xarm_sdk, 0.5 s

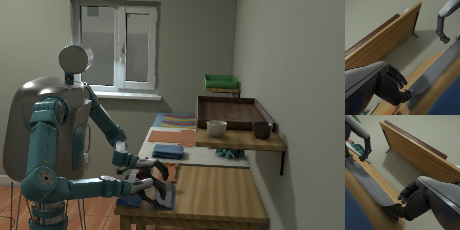R 512 -197 35, 63 22 -74, 70 24 67, 19, tips 15 30 124, 21 63 125, 4 64 125. L 510 22 34, 65 -15 -74, -73 17 -67, 19, tips 15 -30 124, 21 -63 125, 4 -64 125. Base. Camera 614 -1772 710, -4 98 -21, 100 4 4
right.set_servo_cartesian([512.2, -197.3, 35.2, 138.1, -0.1, 108.9])
right.set_gripper_position(166)
right.move_thumb(14.9, 29.8, 124.0)
right.move_index(20.9, 63.5, 125.1)
right.move_middle(4.3, 63.5, 125.3)
left.set_servo_cartesian([510.3, 22.2, 33.9, -138.1, 0.0, -102.9])
left.set_gripper_position(166)
left.move_thumb(15.1, -29.9, 124.0)
left.move_index(21.2, -63.5, 125.2)
left.move_middle(4.4, -64.0, 124.9)
base.move(0.0, 0.0, 0.0)

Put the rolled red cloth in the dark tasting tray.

right.set_servo_cartesian([494.6, -199.4, 37.3, 138.1, -0.1, 108.9])
right.set_gripper_position(164)
right.move_thumb(14.8, 29.6, 123.5)
right.move_index(20.9, 63.4, 125.1)
right.move_middle(4.3, 64.2, 124.9)
left.set_servo_cartesian([493.2, 25.1, 36.5, -138.1, 0.0, -102.9])
left.set_gripper_position(170)
left.move_thumb(15.0, -29.7, 124.1)
left.move_index(20.7, -63.6, 125.2)
left.move_middle(4.4, -64.1, 124.9)
